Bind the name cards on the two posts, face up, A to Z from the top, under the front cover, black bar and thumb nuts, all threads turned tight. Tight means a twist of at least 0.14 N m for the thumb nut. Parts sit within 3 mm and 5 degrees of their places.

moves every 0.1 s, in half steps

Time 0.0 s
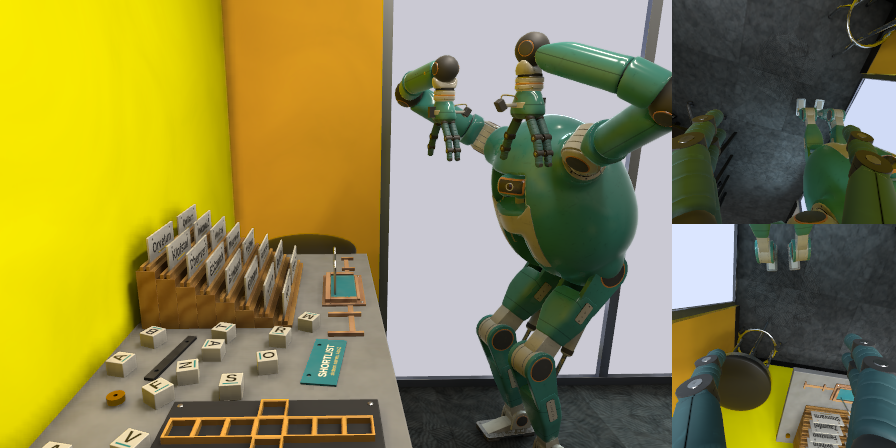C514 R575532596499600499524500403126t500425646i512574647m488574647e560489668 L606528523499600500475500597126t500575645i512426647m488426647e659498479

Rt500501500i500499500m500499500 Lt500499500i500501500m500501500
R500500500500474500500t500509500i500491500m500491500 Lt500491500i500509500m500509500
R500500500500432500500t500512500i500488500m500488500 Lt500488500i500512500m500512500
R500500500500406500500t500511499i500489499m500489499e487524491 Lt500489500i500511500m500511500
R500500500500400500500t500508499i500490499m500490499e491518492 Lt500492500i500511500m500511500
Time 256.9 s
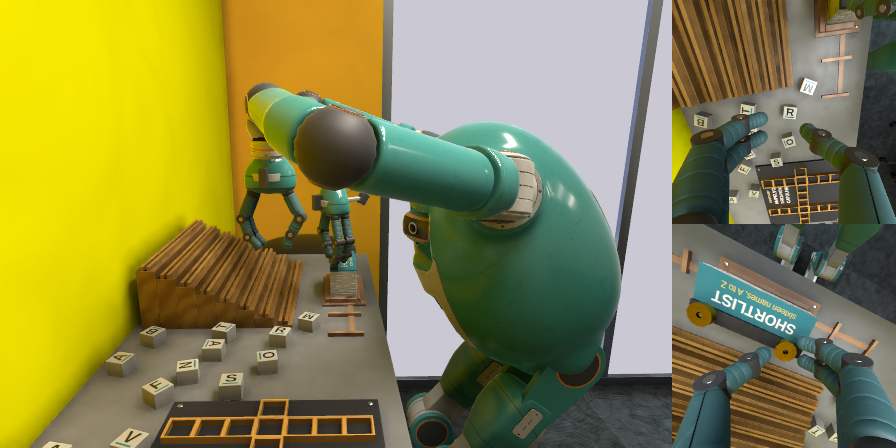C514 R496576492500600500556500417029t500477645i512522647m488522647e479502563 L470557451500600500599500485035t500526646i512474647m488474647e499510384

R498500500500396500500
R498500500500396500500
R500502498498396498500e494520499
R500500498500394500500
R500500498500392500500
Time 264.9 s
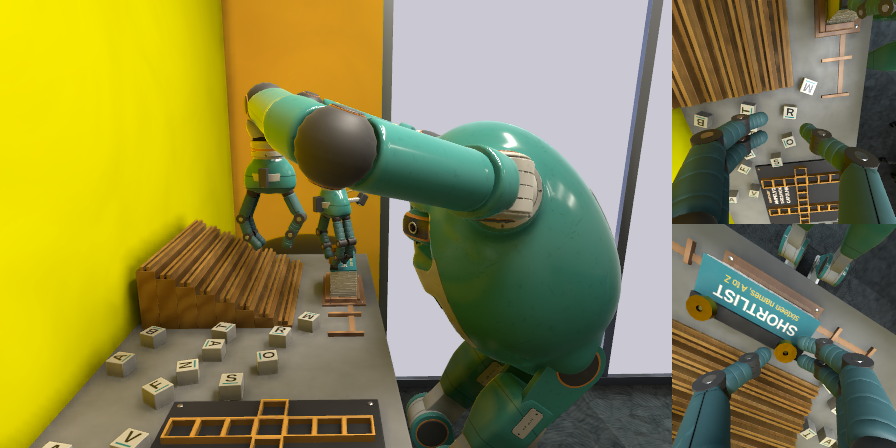C514 R496576492500600500563500422028t500477645i512522646m488522647e479502563 L470557451500600500599500485035t500526646i512474647m488474647e499510384

R498500498498394498500
R500500498498396500500
R498500498500396500500e494516499
R498500498500396500500
R500500498500394500500e494516499
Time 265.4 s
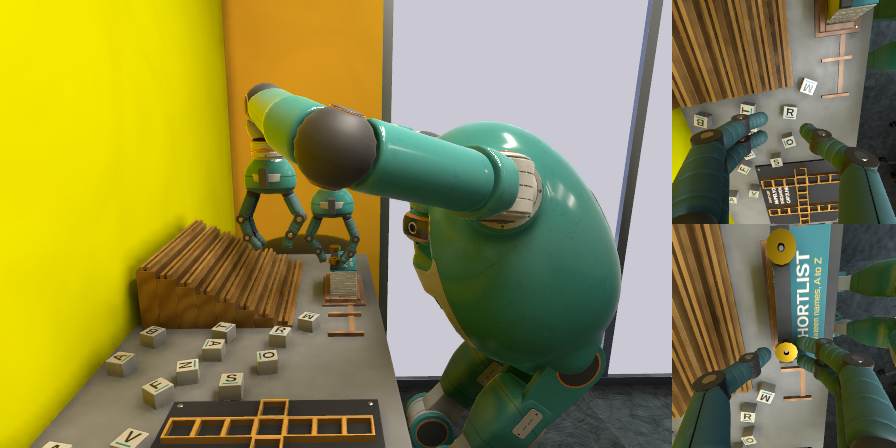C514 R496576492500600500600500510028t500477645i512522646m488522647e478507563 L470557451500600500599500485035t500526646i512474647m488474647e499510384

R500500498498394500500
R500500498498394500500e494514501
R502502498500394500500
R502500498500396500500e496510501
R502500500498396500500
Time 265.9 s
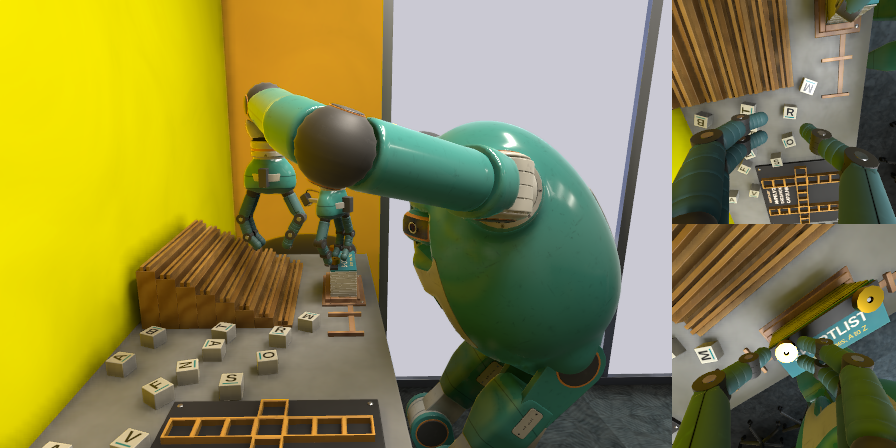C514 R496577491500600500545500589028t500477645i512522646m488522647e477511563 L470557451500600500599500485035t500526646i512474647m488474647e499510384

R500498500498394500500
R500498500500402500500e497514495
R500500498500438500500
hold
R500500500
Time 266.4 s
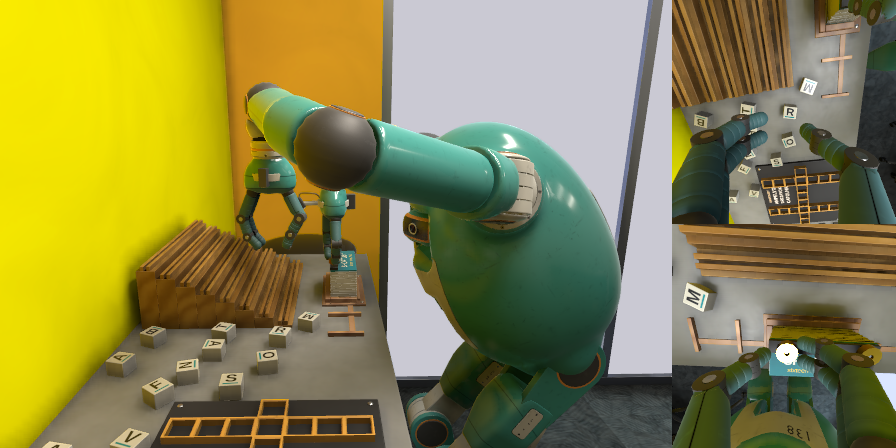C514 R497576491500600500489500599028t500477645i512522646m488522647e476514563 L470557451500600500599500485035t500526646i512474647m488474647e499511384

hold
Rt500503500i500496500m500496500
R500502502500502500500t500504500i500495500m500495500
R502504502500504500500t500504500m500495500
R502504500500506500500t500504500i500495500m500496500
R500502500500506500500t500502499i500498499m500498499
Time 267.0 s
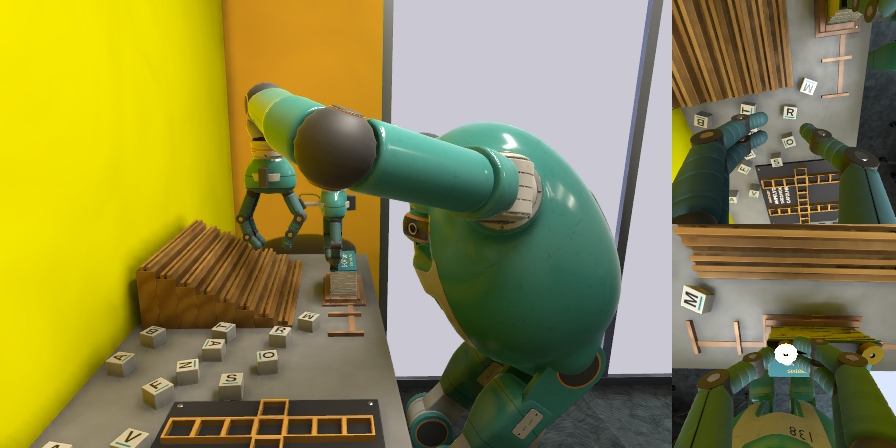C514 R497577492500600500492500600019t500481645i512518647m488518647e476514563 L470557451500600500599500485035t500526646i512474647m488474647e499511384

R500500500500504500500t500511496i500491497m500491497
R500500500500504500500t500520491i500485494m500484494
R500500500500506500500t500522490i500483493m500483493
R500500500500512500500i500483493m500483493
R500500500500548500500t500520491i500484494e503490496
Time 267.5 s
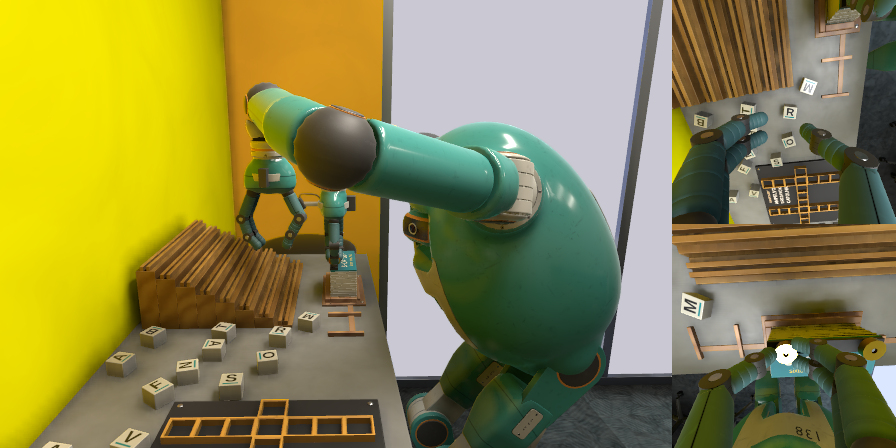C514 R497577492500600500504500600015t500484644i512516646m488516646e476514563 L470557451500600500599500485035t500526646i512474647m488474647e499511384

R500500500500584500500t500519491m500484494
R498500500500600500500i500485494m500485494
R498500500502606500500t500518492e502480498
R500500502502606500500
R500500502500606500500
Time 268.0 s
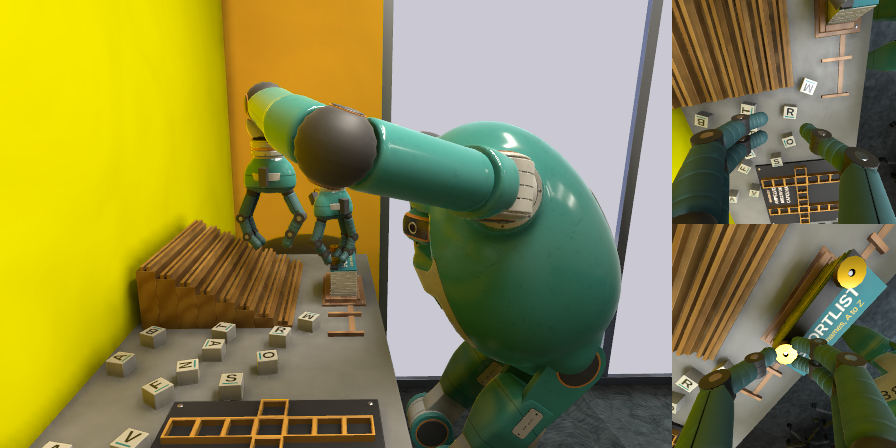C514 R496577492500600500584500555015t500484644i512516646m488515646e477510563 L470557451500600500599500485035t500526646i512474647m488474647e499510384

R500500502500604500500e505482503
R500500502502606500500
R500500502502604500500i500486495m500486495
R500500502500604500500e505484503
R500500502500604500500t500517493
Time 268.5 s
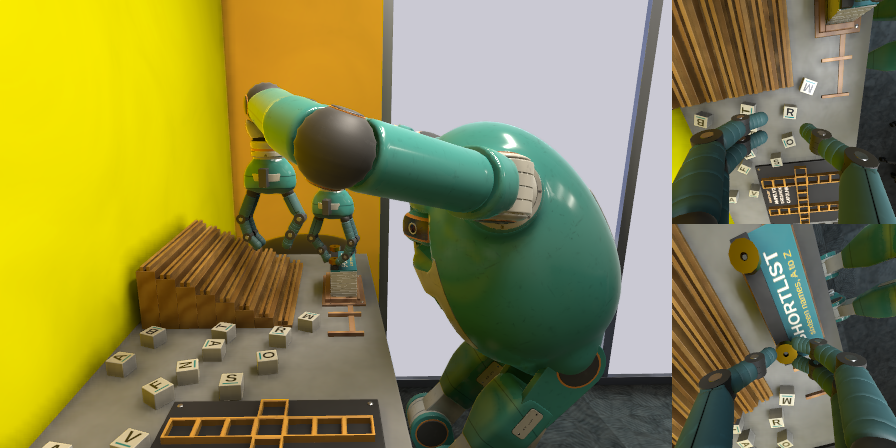C514 R496577492500600500591500459015t500484644i512516646m488516646e478505563 L470557451500600500599500485035t500526646i512474647m488474647e499511384

R500500500502606500500
R502500500502604500500e507476495
R502500500500604500500m500487495
R502500500500604502500
R502500500502606500500t500516493i500487495
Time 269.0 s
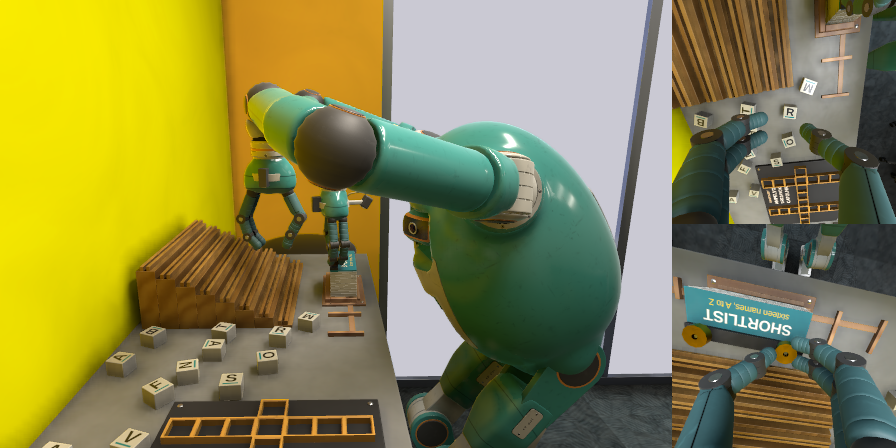C514 R497577492500600500515500401015t500483645i512516646m488515646e480500563 L470557451500600500599500485035t500526646i512474647m488474647e499510384

R500502500502606500500e507476493
R500500500500604500500i500488495m500488495
R502500500500604500500i500488496
R502502500502604500500e507480493
R500502498502606500500
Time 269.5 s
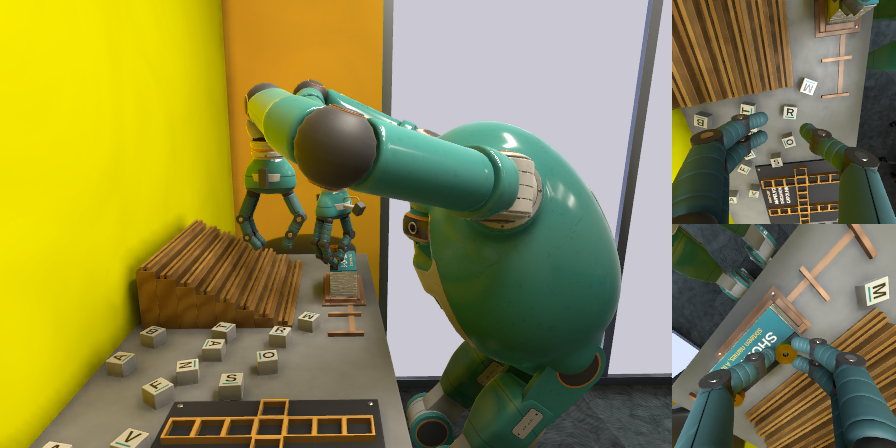C514 R497577492500600500433500426015t500483645i512516646m488516646e482495561 L470557451500600500599500485035t500526646i512474647m488474647e499510384

R500500498500606500500
R500500500500604500500e512476492
R500502500502606500500
R500502498502604500500
R500500500500604500500e512478490
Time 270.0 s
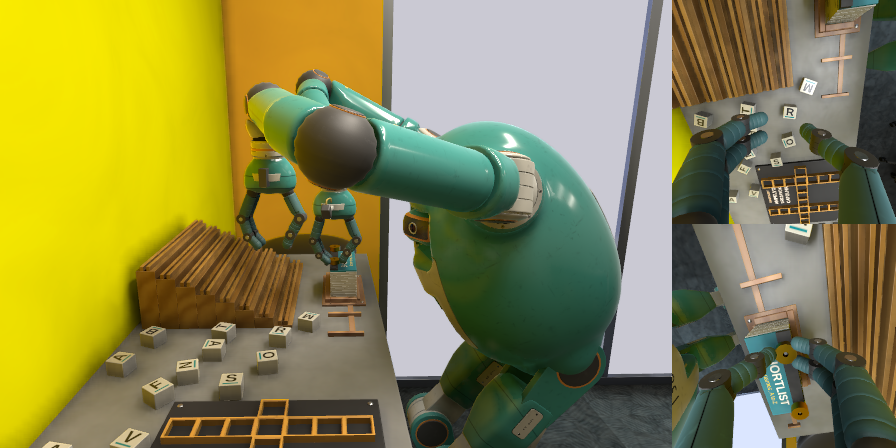C514 R497577492500600500401500516016t500483645i512516646m488516646e485489559 L470557451500600500599500485035t500526646i512474647m488474647e499510384

R498500500500606502500
R498502500502604502500
R498502500502604500500e515474487
R498500500500598500500e524462482
R498500502500560500500
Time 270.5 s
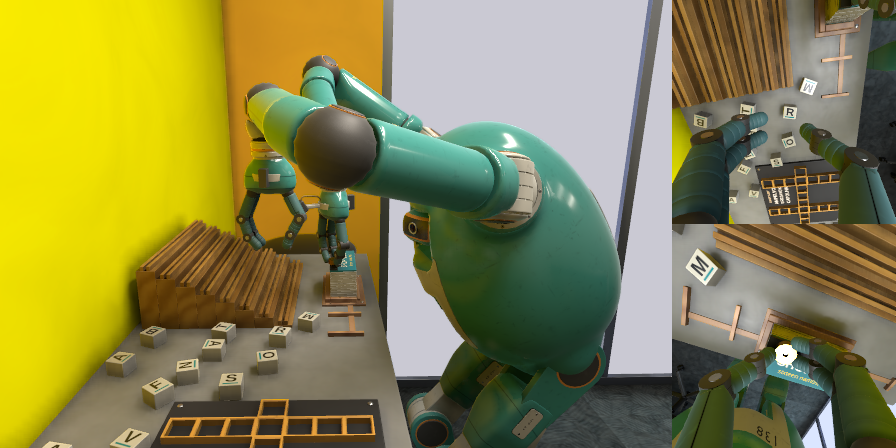C514 R497577491500600500464500593016t500483645i512516646m488516646e489481555 L470557451500600500599500485035t500526646i512474647m488474647e499510384

R500502502500520500500
hold
hold
R500500500500496500500t500512495i500491497m500490497
R500498500500494500500t500504499i500497499m500497499
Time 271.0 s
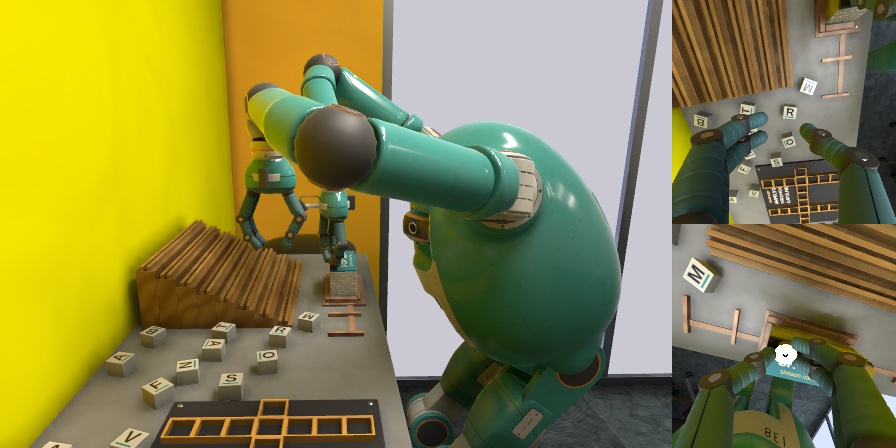C514 R497577491500600500467500594016t500483645i512515646m488516646e490480555 L470557451500600500599500485035t500526646i512474647m488474647e499510384

R500498500500494500500t500499500i500501500m500501500
R500498500500488500500t500498500i500502500m500502500
R500500500500452500500t500497500i500503500m500503500e495508505
R500500500500414500500i500503500m500503500
R502500502500398500500i500503500m500503500
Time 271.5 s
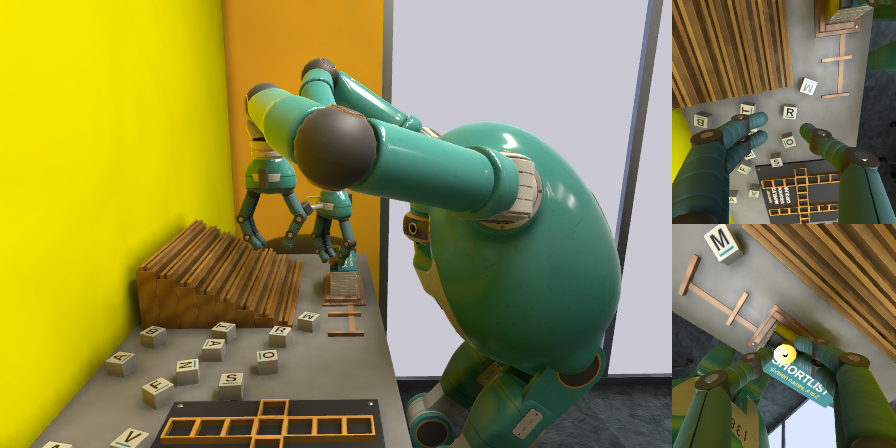C514 R497577491500600500435500576023t500479645i512519646m488519646e488482556 L470557451500600500599500485035t500526646i512474647m488474647e499511384

R502500502498396498500t500498500i500503500m500503500e485524513
R500500502498394498500
R500500500500394500500
R502502500500396500500t500499500i500501500e488524508
R502500502498396500500
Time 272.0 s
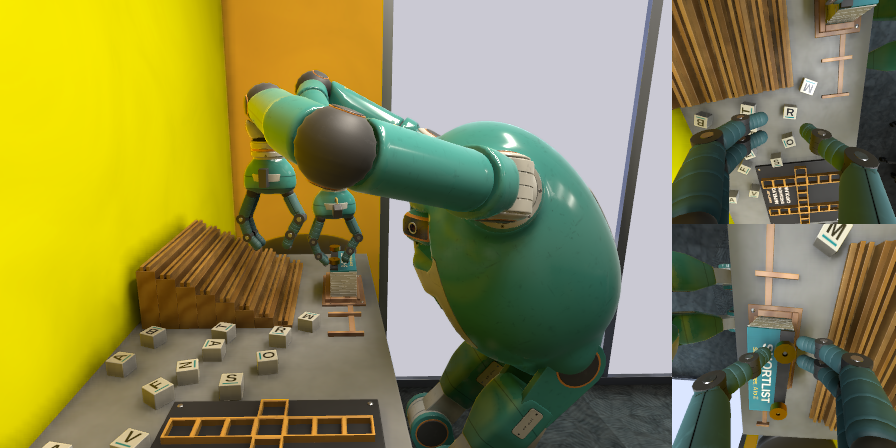C514 R497577492500600500403500476028t500477645i512522646m488522646e484489559 L470557451500600500599500485035t500526646i512474647m488474647e499510384

R500500502498394500500
R498500502500394500500e491520506
R498500500500394500500
R498498500500394500500
R498500500500394500500e491520506
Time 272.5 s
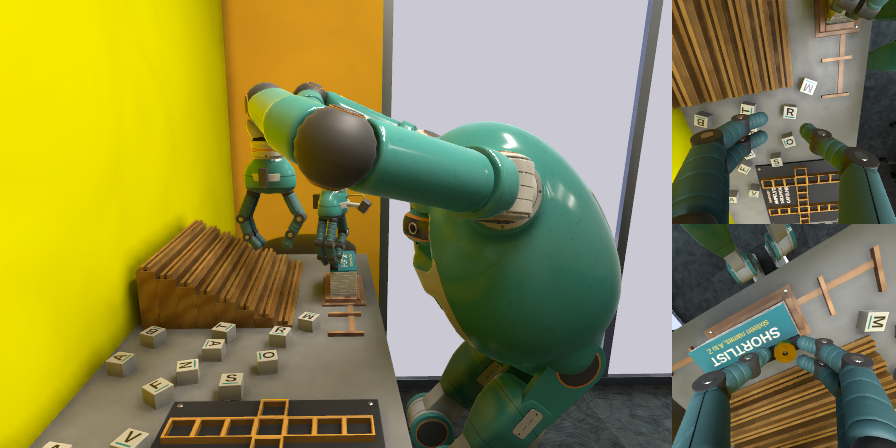C514 R497577492500600500469500405028t500477645i512522647m488522646e481496562 L470557451500600500599500485035t500526646i512474647m488474647e499510384

R498500500500396500500
R500500500500394498500e493518503
R500502500500394498500
R498500500498396500500e495516505
R498500500498396500500
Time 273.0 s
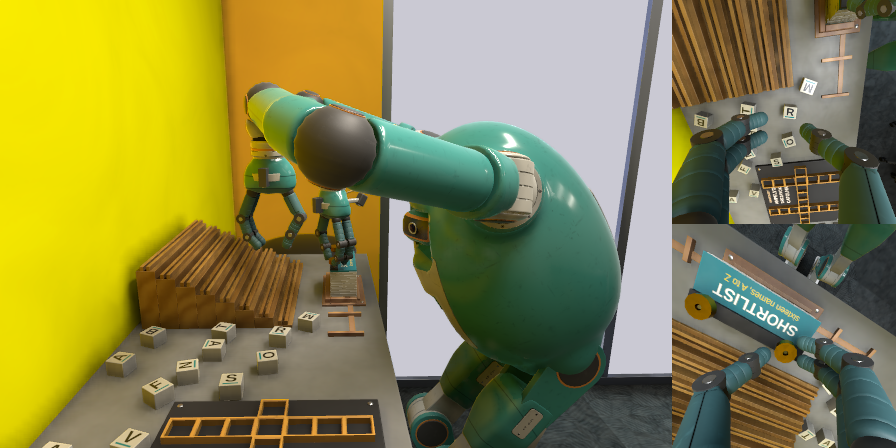C514 R496577492500600500555500417028t500477645i512522647m488522646e480501563 L470557451500600500599500485035t500526646i512474647m488474647e499510384

R498500498500392500500
R500502498500394500500e494516499
R500500498498394500500
R500500500500396500500
R500500498500396500500e495516497
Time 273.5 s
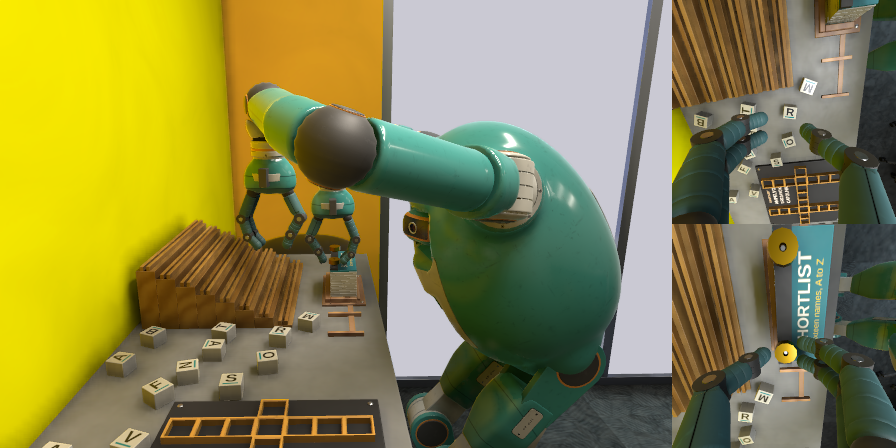C514 R496577492500600500600500502028t500477645i512522647m488522646e478507563 L470557451500600500599500485035t500526646i512474647m488474647e499510384

R500500498500400500500
R500500498500438500500
R500502500500478500500
hold
hold
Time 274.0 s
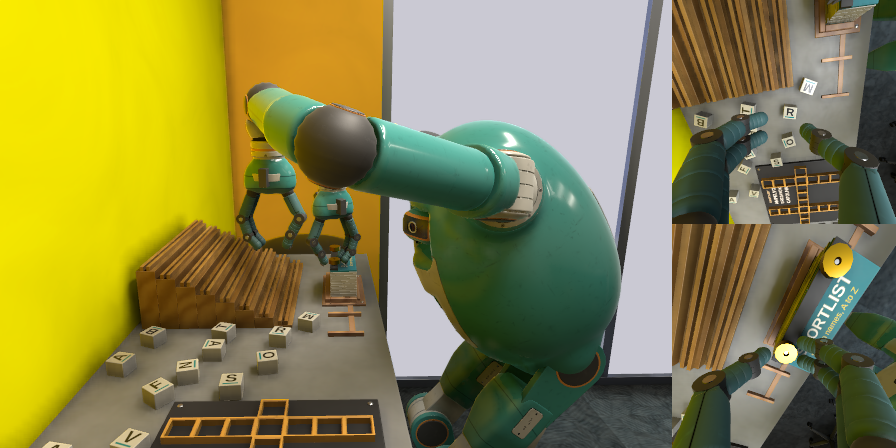C514 R496577492500600500588500548028t500477645i512522647m488522646e477509563 L470557451500600500599500485035t500526646i512474647m488474647e499510384

R500500500500504500500t500504500i500496500m500496500
R500502500i500495500
R500502500500506500500t500504500i500495500m500496500
R500500500500506500500t500504500i500496500m500496500
R500500500500504500500t500505498i500496499m500496499
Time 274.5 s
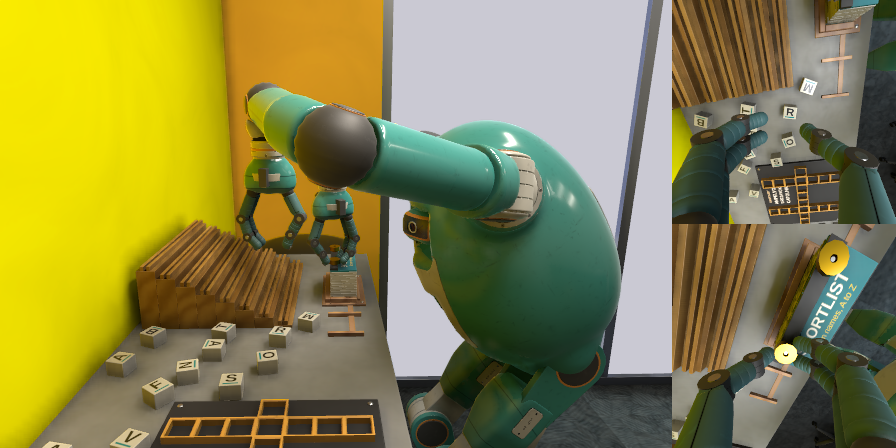C514 R496577492500600500589500545019t500481645i512518647m488518646e477509563 L470557451500600500599500485035t500526646i512474647m488474647e499510384

R500500500500506500500t500513495i500490496m500491497
R500500500500506500500t500514494i500488495m500490496
R500500500500512500500t500514494m500489496
R500500500500546500500t500514494i500488496m500489496e504486503
R500498502500582500500t500516493i500486495m500488495
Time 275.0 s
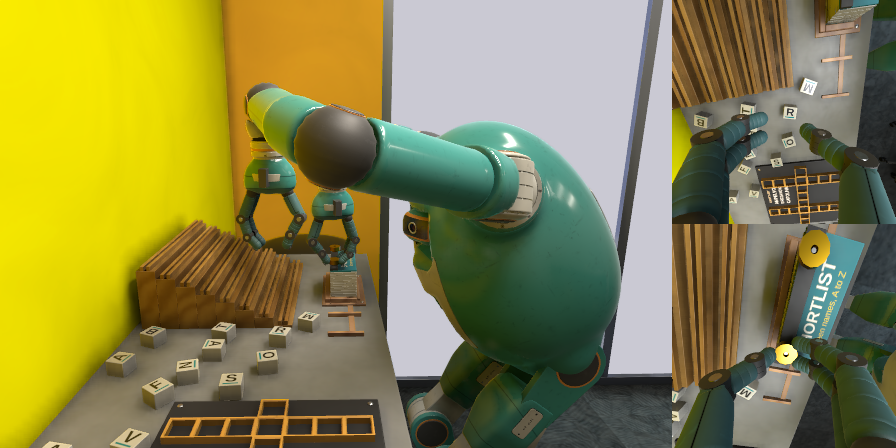C514 R496577492500600500596500528015t500484644i512517646m488515646e478508563 L470557451500600500599500485035t500526646i512474647m488474647e499510384

R500498502500600500500t500513495i500489496m500490497
R500500502500604500500e506482499
R500500502502604500500
R502500500502604500500
R502500500500604500500e507482497
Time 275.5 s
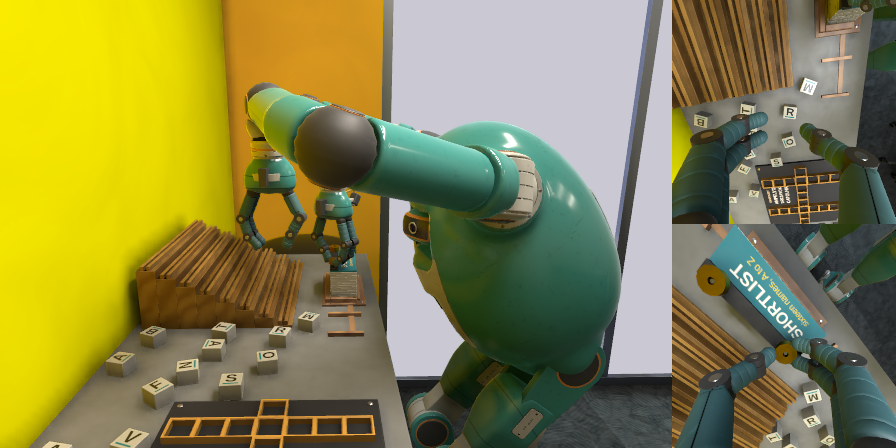C514 R496577492500600500571500429015t500483645i512516646m488515646e479503563 L470557451500600500599500485035t500526646i512474647m488474647e499510384

R502500502500604500500
R502500502500602500500t500512495i500490497m500492497
R502500500502604500500e507476495
R502500500502604500500
R500500500502604500500
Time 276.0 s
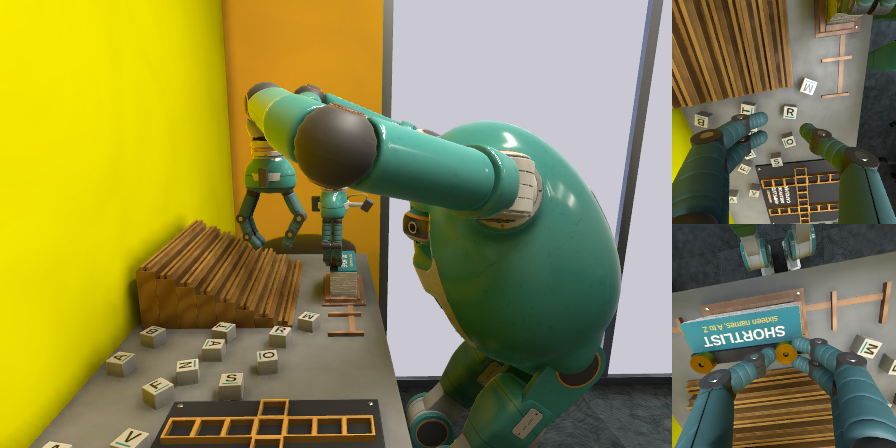C514 R497577492500600500490500400016t500483645i512516646m488516646e481498562 L470556451500600500599500485035t500526646i512474647m488474647e499510384

R500500500500602500500t500511496e507484495
R500500500500598500500
R502500500500576500500
R500500500500550500500e507486495
R500500500500524500500
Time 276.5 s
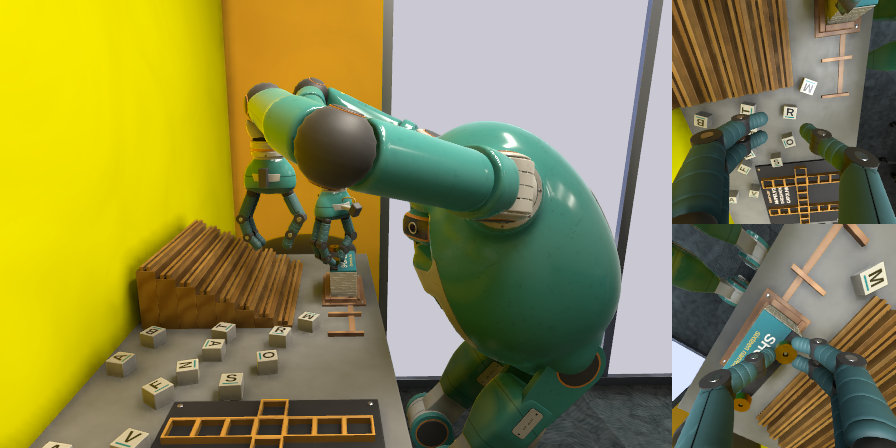C514 R497577492500600500423500436016t500483645i512516646m488515646e483494561 L470557451500600500599500485035t500526646i512474647m488474647e499510384

Rt500514494i500489496m500490496
Rt500515494i500488496m500489496
Rt500516493
R500500500502506500500t500519492i500485495m500487495
R500500500502534500500t500523489i500482493m500483493
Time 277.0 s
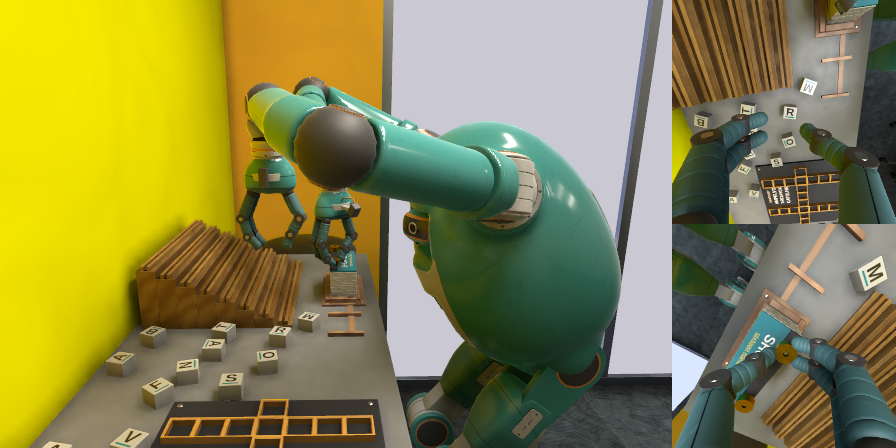C514 R497577492500600500419500441015t500484645i512516646m488515646e483493560 L470557451500600500599500485035t500526646i512474647m488474647e499510384

R500500500500560500500t500523488i500481492m500482492
R500500500500546500500t500524488i500480491m500481492
R500500500500516500500t500518492i500484494m500486495
Rm500485494
Rt500521490i500482493m500483493
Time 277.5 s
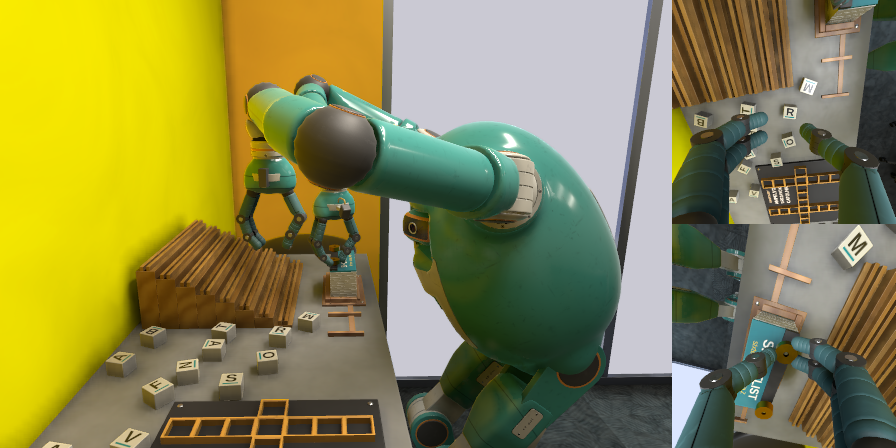C514 R497577492500600500407500464014t500484645i512516646m488515646e483492560 L470557451500600500599500485035t500526646i512474647m488474647e499510384

R500500500500506500500t500524488i500480492m500481492
R500500500500536500500
R500500498500560500500e508482491
R500500498502546500500
hold
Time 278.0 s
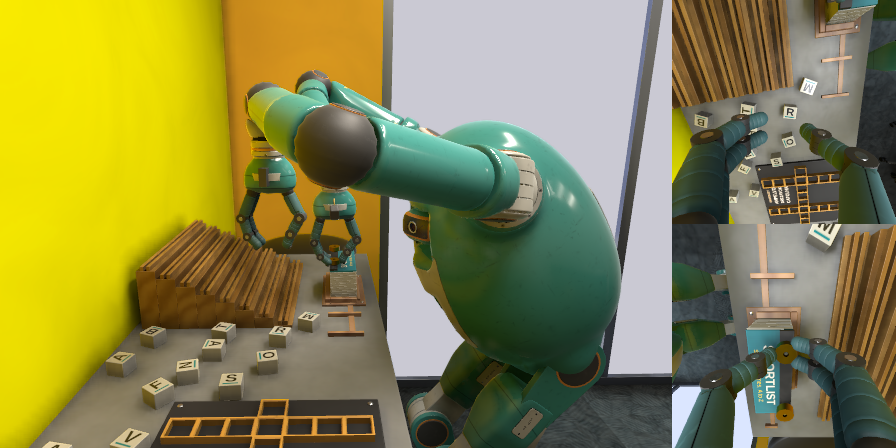C514 R497577492500600500400500494014t500484645i512516646m488515646e484489559 L470556451500600500599500485035t500526646i512474647m488474647e499510384

hold
hold
R500500500500536500500
R500500500500564500500
R500500500500546500500
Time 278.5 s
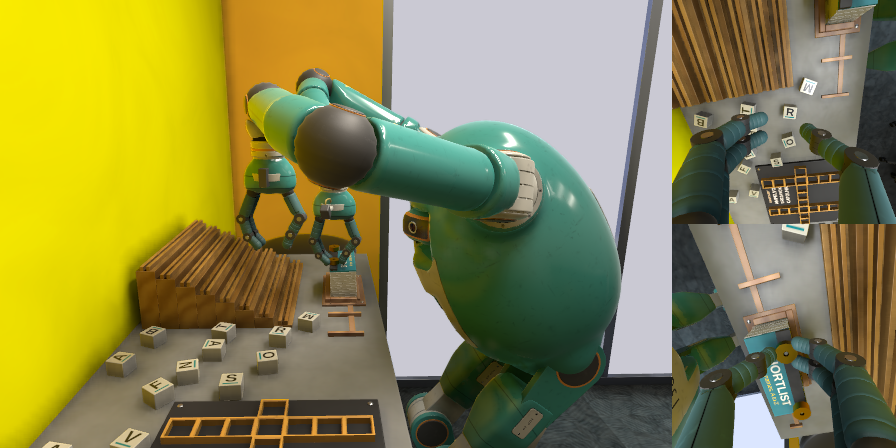C514 R497577492500600500403500523015t500484645i512516646m488516646e485488558 L470557451500600500599500485035t500526646i512474647m488474647e499510384

R500500500500518500500
hold
hold
R500500500500514500500
R500500500500526500500
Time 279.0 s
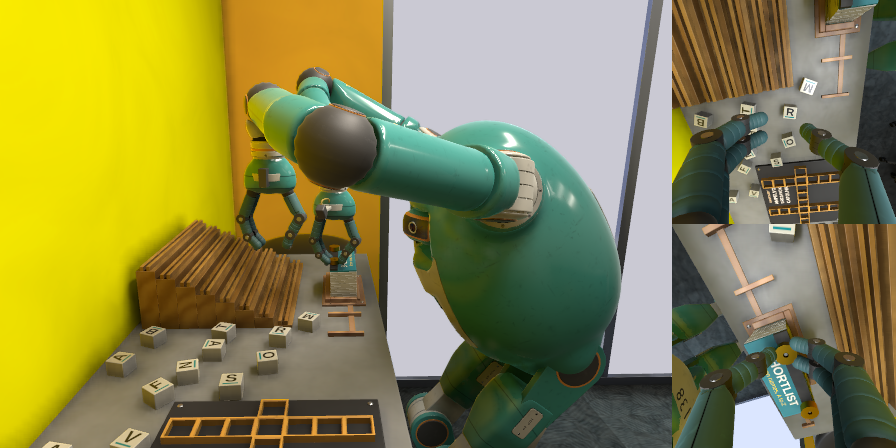C514 R497577492500600500405500533014t500484645i512514646m488516646e485487558 L470557451500600500599500485035t500526646i512474647m488474647e499510384

R500500502500518500500
Ri500484493m500479491
R500502502500502500500
hold
hold
R500498502500498500500t500518492i500488495m500484494
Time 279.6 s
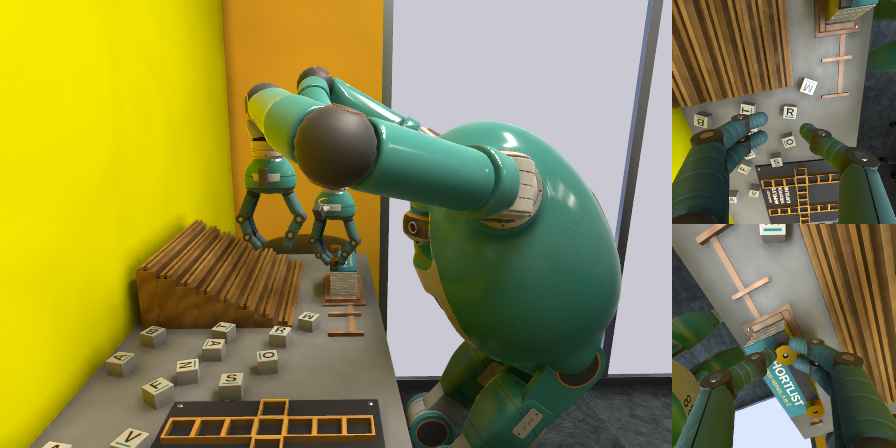C514 R497577491500600500407500538013t500484645i512513646m488516646e485487558 L470557451500600500599500485035t500526646i512474647m488474647e499510384

R500496502500496500500t500506498i500496499m500494499
R500498502500496500500t500499500i500501500m500501500
R500500502500490500500t500498500i500502500m500502500
R500500502500460500500t500498499i500503499m500503499e499502504
R502500500500428500500t500497500i500504500m500504500
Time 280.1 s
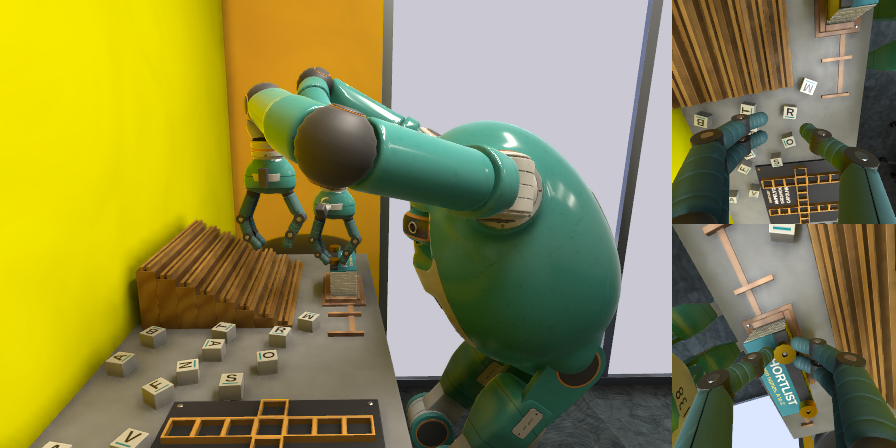C514 R497577492500600500403500523020t500480645i512516646m488518646e485487558 L470557451500600500599500485035t500526646i512474647m488474647e499510384

R502500500500414500500t500496500i500506500
R500500502500412498500i500506500
R498500502500410498500i500504500e492516509
R498500500498416500500i500501500m500501500
R500498500498448500500
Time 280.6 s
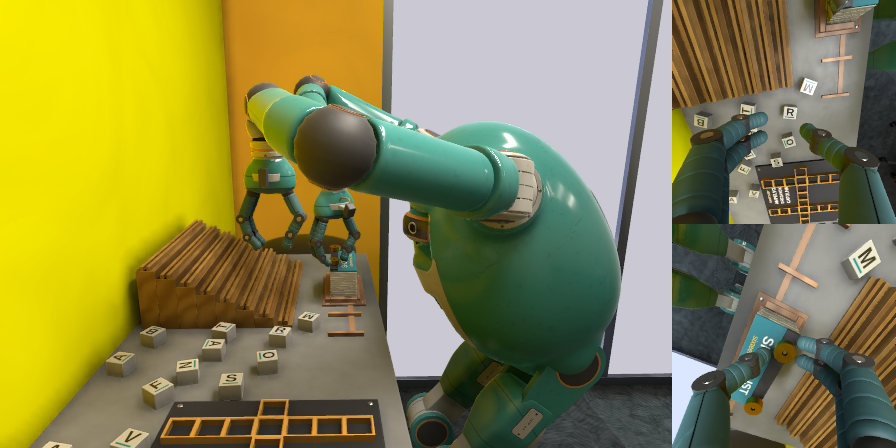C514 R497577492500600500417500444029t500477645i512523646m488522647e483493560 L470557451500600500599500485035t500526646i512474647m488474647e499510384

hold
R500500500
hold
Rt500503500i500497500m500496500
R500502500500502500500t500504500i500496500m500495500
R500504502500504500500t500504500m500495500
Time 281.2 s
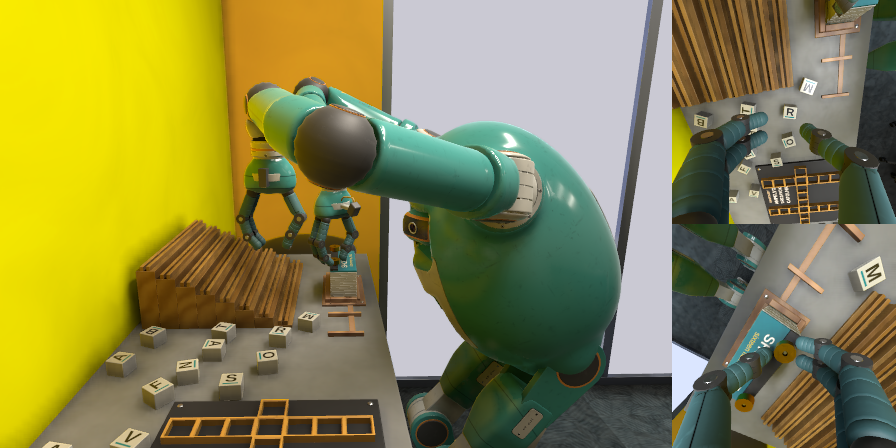C514 R497577492500600500421500439024t500479645i512520646m488520647e483493561 L470557451500600500599500485035t500526646i512474647m488474647e499510384

R500502502500504500500t500504501i500496501m500495500
R500500500500504500500t500504501i500496501m500495500
R500500500500504500500t500500501i500496500m500495500
R500500500500506500500t500505498i500496499m500496499
R500500500500506500500t500516493i500490496m500489495
